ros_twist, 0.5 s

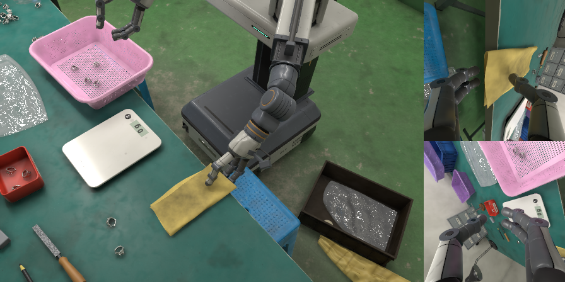R 639 75 1023, 71 -14 -69, -61 37 -70, 25, tips 0 -21 145, 12 20 146, -12 20 146. L 601 445 757, 74 0 -67, 67 0 74, 50, tips 0 34 146, 12 -33 146, -12 -33 146. Camera 906 789 1561, -37 -45 -81, -78 63 1

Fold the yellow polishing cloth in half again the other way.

right_twist: {linear: {x: 0.000, y: 0.000, z: 0.000}, angular: {x: 0.00, y: 0.00, z: 0.00}}
right_gripper: {position: 0.025}
right_thumb: {thumb_x: 0.000, thumb_y: 0.000, thumb_z: 0.000}
right_index: {index_x: 0.000, index_y: 0.000, index_z: 0.000}
right_middle: {middle_x: 0.000, middle_y: 0.000, middle_z: 0.000}
left_twist: {linear: {x: -0.009, y: 0.001, z: 0.033}, angular: {x: 0.00, y: 0.00, z: 0.00}}
left_gripper: {position: 0.034}
left_thumb: {thumb_x: 0.000, thumb_y: -0.013, thumb_z: 0.000}
left_index: {index_x: 0.000, index_y: 0.010, index_z: 0.000}
left_middle: {middle_x: 0.000, middle_y: 0.010, middle_z: 0.000}
